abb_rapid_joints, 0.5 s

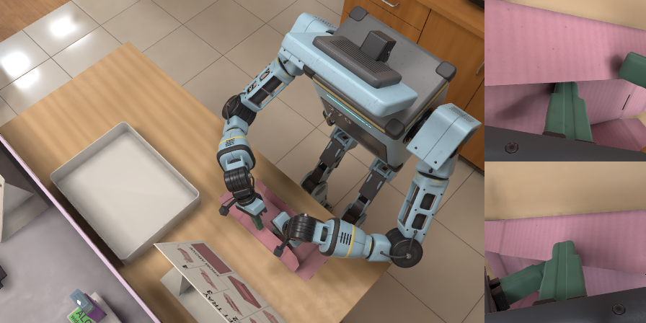R joints 64 21 -50 94 -118 80 50, 496 -26 40, 4 51 -86, 4 -86 -51, 0. L joints 61 22 -54 98 -120 81 56, 456 20 15, 0 -47 -88, 1 -88 47, 0. Torso joints 444. Base. Camera 916 400 1519, -32 -38 -87, -72 69 -3
T_ROB_R: MoveAbsJ [64.0,21.0,-49.8,94.2,-117.6,80.4,49.6], vmax, fine, tool0;
T_ROB_R: g_MoveTo 0.0;
T_ROB_L: MoveAbsJ [61.5,22.0,-53.9,98.5,-119.7,80.9,56.4], vmax, fine, tool0;
T_ROB_L: g_MoveTo 0.0;
Set_torso [443.5];
Set_base [0.0,0.0,0.0];

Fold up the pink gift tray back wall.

T_ROB_R: MoveAbsJ [64.5,20.5,-50.5,92.3,-117.4,80.8,48.4], vmax, fine, tool0;
T_ROB_L: MoveAbsJ [61.1,21.5,-54.4,97.0,-120.3,80.3,55.8], vmax, fine, tool0;
T_ROB_L: g_MoveTo 0.4;
Set_torso [442.2];
Set_base [0.0,0.1,0.0];
